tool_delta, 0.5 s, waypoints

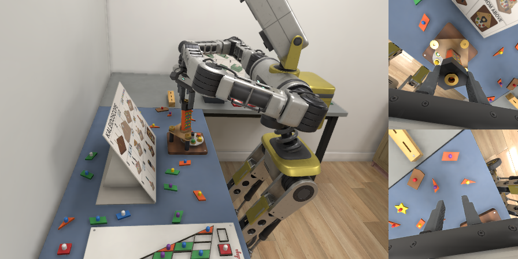R -7 524 1304, 0 100 0, 97 0 -23, 34. L 8 474 1048, -1 100 1, -60 -1 80, 48. Base. Camera 675, 4 49 87, 100 -9 0

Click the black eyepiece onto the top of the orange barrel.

R500500500500500500500 L499502503501500500490 B500500500
